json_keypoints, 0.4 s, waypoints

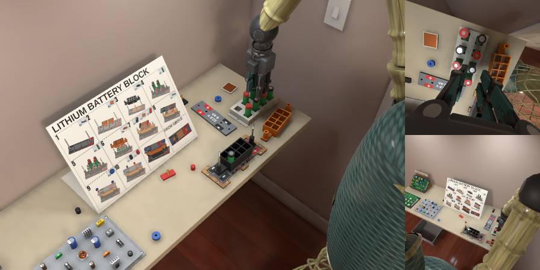R 535 -382 981, -1 0 -100, -94 33 1, 29. Camera 238 683 1964, 28 -60 -75, -91 -42 0
{"arm": {"points": [536.4, -382.3, 1100.6, 558.5, -389.9, 980.4, 512.1, -373.7, 980.9]}}

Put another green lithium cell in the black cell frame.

{"arm": {"points": [535.3, -385.9, 1055.8, 558.0, -394.3, 935.7, 511.6, -378.1, 935.9]}}
